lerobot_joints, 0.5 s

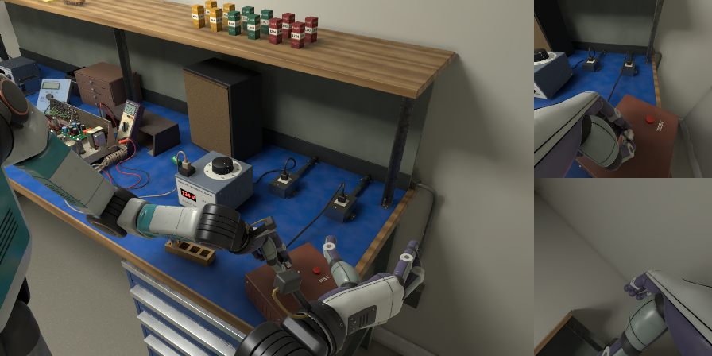R joints 24 37 -21 111 -136 24 -93, 588 -111 377, 37 93 -4, 93 -36 7, 93, tips 15 -10 122, 21 103 119, 4 105 123, -13 105 119, -28 101 98. L joints 20 17 -38 109 -12 -97 122, 518 113 118, 50 -31 -81, -29 -94 18, 14, tips 15 -31 122, 23 -59 122, 6 -60 123, -8 -29 65, -17 -31 57. Torso joints 596. Camera 365 -499 788, 15 81 -57, 98 -18 0
{"right_j1.pos": 23.6, "right_j2.pos": 36.7, "right_j3.pos": -21.2, "right_j4.pos": 111.2, "right_j5.pos": -135.8, "right_j6.pos": 24.4, "right_j7.pos": -92.6, "right_grip.pos": 100, "right_thumb_x.pos": 14.8, "right_thumb_y.pos": -9.7, "right_thumb_z.pos": 122.0, "right_index_x.pos": 21.3, "right_index_y.pos": 103.4, "right_index_z.pos": 119.1, "right_middle_x.pos": 3.9, "right_middle_y.pos": 105.1, "right_middle_z.pos": 122.9, "right_ring_x.pos": -12.5, "right_ring_y.pos": 105.4, "right_ring_z.pos": 119.5, "right_little_x.pos": -28.4, "right_little_y.pos": 101.5, "right_little_z.pos": 98.4, "left_j1.pos": 20.0, "left_j2.pos": 17.4, "left_j3.pos": -38.3, "left_j4.pos": 109.4, "left_j5.pos": -12.0, "left_j6.pos": -97.3, "left_j7.pos": 122.2, "left_grip.pos": 15, "left_thumb_x.pos": 14.8, "left_thumb_y.pos": -31.0, "left_thumb_z.pos": 121.7, "left_index_x.pos": 23.3, "left_index_y.pos": -59.2, "left_index_z.pos": 122.2, "left_middle_x.pos": 5.9, "left_middle_y.pos": -60.3, "left_middle_z.pos": 122.9, "left_ring_x.pos": -8.1, "left_ring_y.pos": -28.9, "left_ring_z.pos": 64.9, "left_little_x.pos": -16.8, "left_little_y.pos": -30.7, "left_little_z.pos": 56.8, "t1.pos": 595.7}

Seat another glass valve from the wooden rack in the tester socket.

{"right_j1.pos": 23.6, "right_j2.pos": 36.7, "right_j3.pos": -21.2, "right_j4.pos": 111.2, "right_j5.pos": -135.8, "right_j6.pos": 24.4, "right_j7.pos": -92.6, "right_grip.pos": 100, "right_thumb_x.pos": 14.8, "right_thumb_y.pos": -9.7, "right_thumb_z.pos": 122.0, "right_index_x.pos": 21.3, "right_index_y.pos": 103.4, "right_index_z.pos": 119.1, "right_middle_x.pos": 3.9, "right_middle_y.pos": 105.1, "right_middle_z.pos": 122.9, "right_ring_x.pos": -12.6, "right_ring_y.pos": 105.3, "right_ring_z.pos": 119.5, "right_little_x.pos": -28.4, "right_little_y.pos": 101.5, "right_little_z.pos": 98.4, "left_j1.pos": 17.0, "left_j2.pos": 19.7, "left_j3.pos": -42.6, "left_j4.pos": 110.6, "left_j5.pos": -21.5, "left_j6.pos": -91.1, "left_j7.pos": 129.0, "left_grip.pos": 1, "left_thumb_x.pos": 17.1, "left_thumb_y.pos": -49.4, "left_thumb_z.pos": 114.9, "left_index_x.pos": 21.7, "left_index_y.pos": -50.7, "left_index_z.pos": 120.5, "left_middle_x.pos": 6.0, "left_middle_y.pos": -50.5, "left_middle_z.pos": 119.1, "left_ring_x.pos": -8.2, "left_ring_y.pos": -28.8, "left_ring_z.pos": 63.6, "left_little_x.pos": -15.9, "left_little_y.pos": -29.9, "left_little_z.pos": 58.3, "t1.pos": 595.8}
